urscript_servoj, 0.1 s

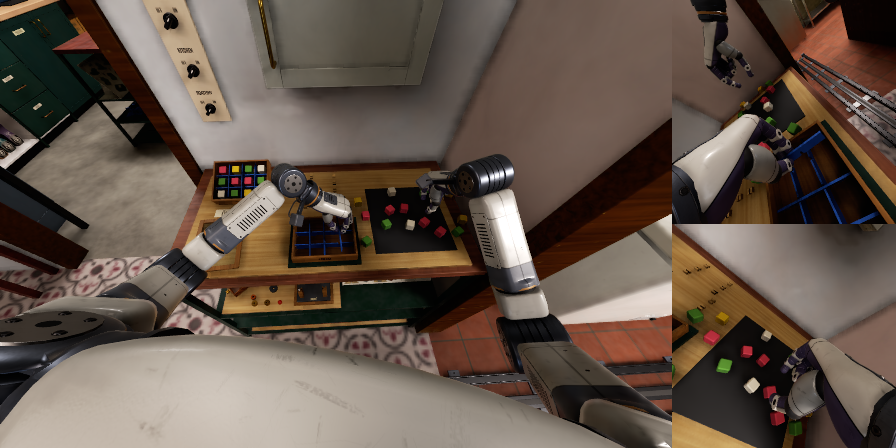R joints 32 19 -23 106 23 -90 15, 588 -155 154, 0 0 -100, 97 24 0, 21, tips 15 21 124, 16 72 125, 6 44 75, -10 40 66, -21 39 59. L joints 30 30 -36 101 68 -73 -37, 498 81 85, 1 -8 -100, -24 97 -8, 0, tips 15 -39 124, 24 -54 125, 7 -52 125, -10 -43 56, -22 -42 51. Torso joints 782. Base. Camera 121 14 643, 57 11 -81, 20 -98 0
servoj([0.5535, 0.3367, -0.3930, 1.8427, 0.4081, -1.5700, 0.2607]) # right
rq_move(199) # right
set_thumb([0.015, 0.021, 0.124]) # right
set_index([0.016, 0.072, 0.125]) # right
set_middle([0.006, 0.044, 0.075]) # right
set_ring([-0.010, 0.040, 0.066]) # right
set_little([-0.021, 0.039, 0.059]) # right
servoj([0.5257, 0.5268, -0.6317, 1.7704, 1.1797, -1.2803, -0.6426]) # left
rq_move(255) # left
set_thumb([0.015, -0.039, 0.124]) # left
set_index([0.024, -0.054, 0.125]) # left
set_middle([0.007, -0.052, 0.125]) # left
set_ring([-0.010, -0.043, 0.056]) # left
set_little([-0.022, -0.042, 0.051]) # left
set_torso([0.782])
set_base([0.000, 0.000, 0.0000])

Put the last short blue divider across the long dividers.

set_thumb([0.015, 0.022, 0.124]) # right
set_index([0.015, 0.071, 0.125]) # right
servoj([0.5273, 0.5264, -0.6372, 1.7602, 1.1879, -1.2770, -0.6794]) # left
set_thumb([0.016, -0.049, 0.121]) # left
set_index([0.023, -0.050, 0.124]) # left
set_middle([0.006, -0.047, 0.123]) # left
set_ring([-0.010, -0.044, 0.056]) # left
set_little([-0.021, -0.041, 0.052]) # left
set_base([0.000, 0.000, 0.0001])
